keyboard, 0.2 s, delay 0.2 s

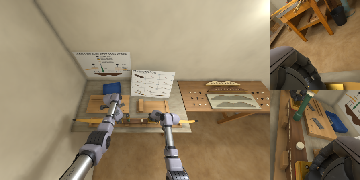R 158 855 232, 0 100 -1, -82 0 58, 29, tips 14 24 124, 22 68 125, 5 67 125, -11 40 62, -27 37 56. L -151 854 235, 0 100 0, -53 -1 85, 28, tips 15 -25 124, 22 -69 125, 5 -68 125, -11 -40 61, -27 -37 56. Base. Head 0 58. Camera 968, 0 85 53, 100 0 0

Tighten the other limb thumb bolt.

R> q24 z11 ring 0 0 1 little 0 0 1 L> q24 z11 ring 0 0 1 little 0 0 1
